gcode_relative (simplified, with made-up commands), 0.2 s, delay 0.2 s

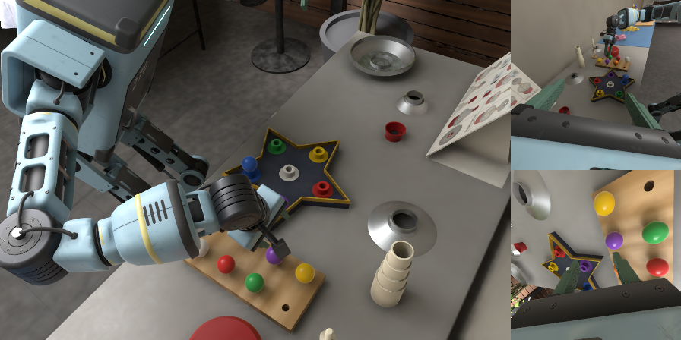R 496 -362 128, 19 37 -91, -46 -78 -42, 60. L 541 197 329, 8 -93 -35, -95 4 -32, 110. Base. Camera 603 -795 838, -19 62 -76, 98 20 -8

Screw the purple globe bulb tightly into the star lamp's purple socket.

T1 G91 G1 X0.1 Y-4.1 Z-9.4 A-6.3 B2.9 C9.3 S60.2
